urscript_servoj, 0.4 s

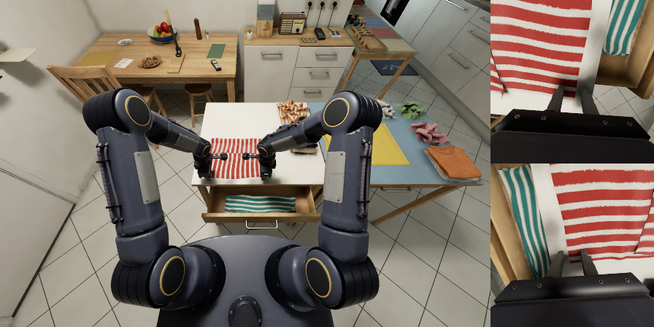R joints -8 57 5 98 -45 36 -41, 476 -87 833, 3 0 -100, 100 1 3, 32. L joints -4 52 -5 102 -35 30 -58, 472 172 833, 3 0 -100, -100 0 -3, 32. Torso joints 571. Base. Head 0 56. Camera 43 0 1572, 56 0 -83, 0 -100 0
servoj([-0.1357, 1.0019, 0.0927, 1.7067, -0.7836, 0.6208, -0.7076]) # right
rq_move(181) # right
servoj([-0.0758, 0.9083, -0.0809, 1.7762, -0.6074, 0.5196, -1.0066]) # left
rq_move(181) # left
set_torso([0.571])
set_base([0.000, 0.000, 0.0000])
set_head([-0.0013, 0.9790])

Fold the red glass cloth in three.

servoj([-0.1382, 1.0104, 0.0874, 1.6932, -0.7885, 0.6196, -0.7074]) # right
rq_move(216) # right
servoj([-0.0754, 0.9162, -0.0829, 1.7658, -0.6126, 0.5117, -1.0075]) # left
rq_move(216) # left
set_torso([0.570])
